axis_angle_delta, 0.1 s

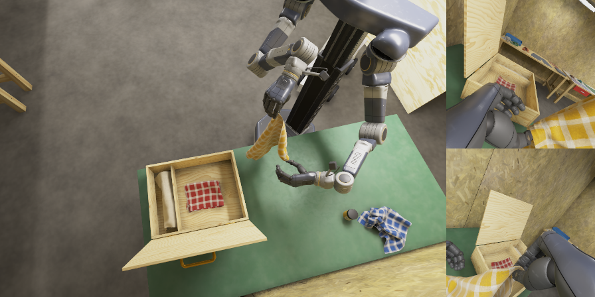R 537 103 1283, 32 19 -93, 93 12 34, 0, tips 13 38 125, 17 50 125, 3 49 126, -13 47 122, -27 49 110. L 576 241 1090, -10 -92 -38, -99 11 0, 36, tips 15 -22 124, 21 -72 126, 4 -72 125, -13 -73 122, -28 -74 109. Base. Camera 986 322 2060, -25 -29 -92, -75 66 0

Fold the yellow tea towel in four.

right position: 0.0 0.0 0.0; thumb: 0.4 2.4 -1.0; index: 0.2 -1.3 -0.5; middle: 0.1 -0.8 -0.4; ring: 0.0 0.0 0.0
left position: 0.4 1.7 0.4; rotation: 0.87 -0.21 -0.45 0.1; gripper: 3.6; thumb: 0.0 0.0 0.0; index: 0.0 0.0 0.0; middle: 0.0 0.0 0.0; ring: 0.0 0.0 0.0; little: 0.0 0.0 0.0
base: 0.0 0.0 0.0
